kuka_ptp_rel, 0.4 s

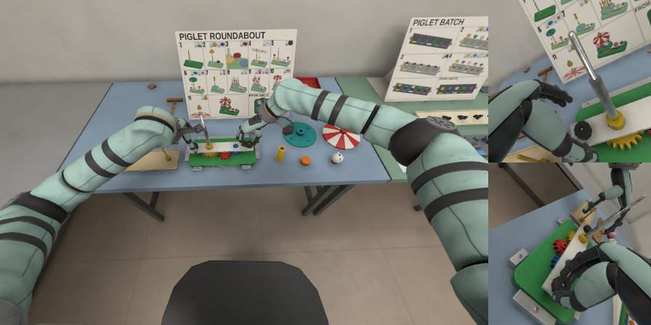R joints 82 37 -71 74 125 -65 -31, 551 -9 55, 0 1 -100, -4 100 1, 20, tips 13 23 105, 20 55 105, 5 55 105. L joints 47 48 -34 118 64 -109 115, 536 177 85, 9 -23 -97, -94 -35 0, 74, tips 13 3 104, 20 -81 105, 5 -86 105. Torso joints 193. Base. Head 1 46. Camera 170 2 518, 54 1 -84, 2 -100 0

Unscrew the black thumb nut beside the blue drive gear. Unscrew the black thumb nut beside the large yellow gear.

R: GRIP(4.5)
R: SET_thumb({thumb_x -0.1, thumb_y -1.3, thumb_z 0.3})
R: SET_index({index_x -0.6, index_y 1.3, index_z 0.7})
R: SET_middle({middle_x 0.0, middle_y 1.0, middle_z 0.5})
L: PTP_REL {A1 -1.10, A2 3.72, A3 0.84, A4 -0.93, A5 0.32, A6 14.12, A7 -22.10}
L: GRIP(37.3)
L: SET_thumb({thumb_x 0.1, thumb_y -10.5, thumb_z 0.2})
L: SET_index({index_x -0.1, index_y 13.2, index_z 0.1})
L: SET_middle({middle_x 0.0, middle_y 14.1, middle_z 0.0})
